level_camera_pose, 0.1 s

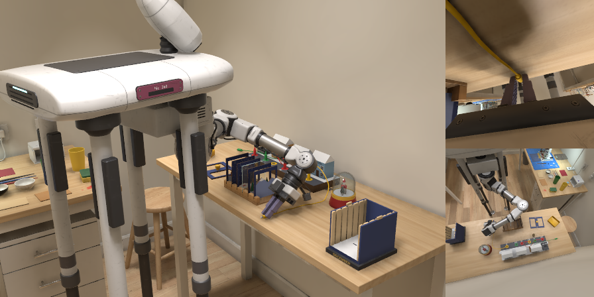R 129 771 1536, -64 70 -32, 44 0 -90, 13. Base. Camera 787, -1 33 95, 100 3 0
R532693634436570468544500410013 B500500500

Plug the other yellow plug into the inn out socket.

R532693634436570468544500410000
